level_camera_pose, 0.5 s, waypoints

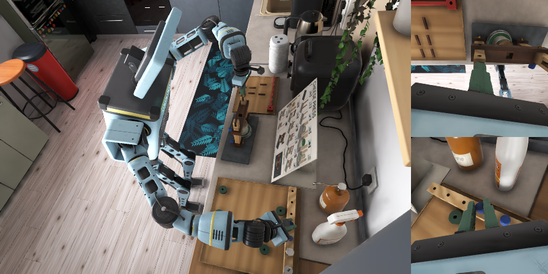R 154 1040 290, 70 65 30, 40 0 -92, 16. L 27 894 874, 0 100 -1, -45 -1 -89, 0. Base. Camera 2028, -14 81 57, 99 17 0
R539760323570565530540500408016 L507724469500600499455499411000 B500500500

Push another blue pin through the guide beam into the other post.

R532744329564569533549496413000 L507723469500600499455500411000
